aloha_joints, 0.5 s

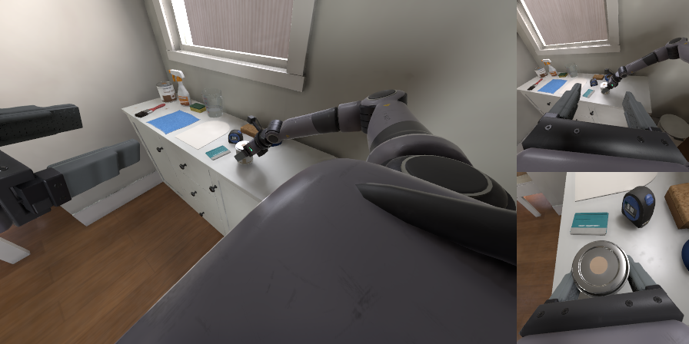R joints 81 77 -107 89 -109 22 23, 538 -487 849, 70 5 -72, 7 -100 0, 75. L joints 63 13 -43 127 -125 67 5, 365 -79 1187, 34 -91 -22, -91 -27 -32, 76. Torso joints 361. Camera 111 -64 1291, 47 -57 -68, -77 -64 0
[1.105, 0.235, -0.748, 2.223, -2.188, 1.163, 0.096, 0.81, 1.416, 1.339, -1.860, 1.556, -1.909, 0.380, 0.402, 0.79, 0.361]

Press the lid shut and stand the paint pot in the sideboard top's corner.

[1.086, 0.203, -0.879, 2.027, -1.953, 1.120, -0.190, 0.81, 1.402, 1.458, -1.849, 1.845, -1.823, 0.375, 0.142, 0.65, 0.361]
